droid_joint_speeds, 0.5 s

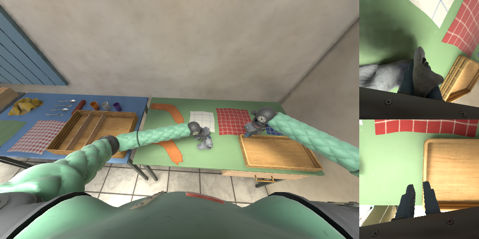R joints 7 69 -29 121 60 -83 29, 540 -458 972, 0 0 -100, 18 -98 0, 16. L joints 40 20 -80 99 45 -50 85, 583 -220 863, 11 -61 -79, 14 -77 62, 14. Torso joints 916. Base. Head 0 52. Camera 137 -6 1668, 61 0 -79, 0 -100 0

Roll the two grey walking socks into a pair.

[0.00, 0.00, 0.00, 0.00, 0.00, 0.00, 0.00, 0.85, -0.11, 0.04, 0.01, -0.12, 0.12, 0.52, -0.24, 0.91, 0.000, 0.000, 0.000, 0.000, 0.00, 0.00]
